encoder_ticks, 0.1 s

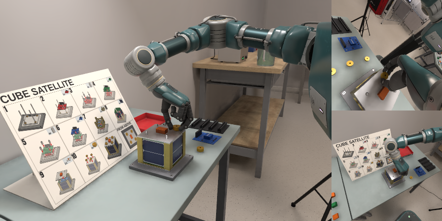R joints 99 33 -108 91 124 -102 -134, 446 -117 123, 0 1 -100, -98 -18 0, 16, tips 16 31 124, 24 64 125, 6 62 124, -10 42 56, -22 41 51. Torso joints 630. Base. Camera 269 620 420, 26 -91 -31, -96 -27 -1
3178,2420,814,3086,3463,886,519,16,16,31,124,24,64,125,6,62,124,-10,42,56,-22,41,51,630,0,0,2048

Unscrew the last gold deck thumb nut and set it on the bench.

3184,2387,812,3121,3379,832,367,2,17,43,121,23,57,123,6,59,123,-10,42,56,-21,41,51,631,0,0,2048
